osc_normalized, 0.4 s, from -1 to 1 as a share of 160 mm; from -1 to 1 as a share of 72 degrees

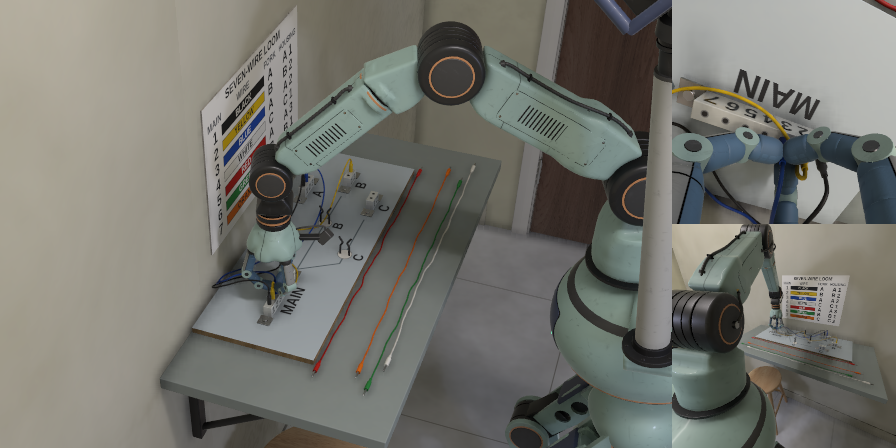R 546 177 49, -1 0 -100, 13 99 0, 2, tips 0 -9 133, 7 4 133, -7 6 134. Base. Camera -9 1444 1254, 26 -75 -61, -94 -34 2

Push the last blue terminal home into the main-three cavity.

[0.000, 0.000, 0.000, 0.000, 0.000, 0.000, 0.66, 0.000, -0.149, 0.076, 0.178, 0.104, 0.106, -0.178, 0.101, 0.113, 0.000, 0.000, 0.000]
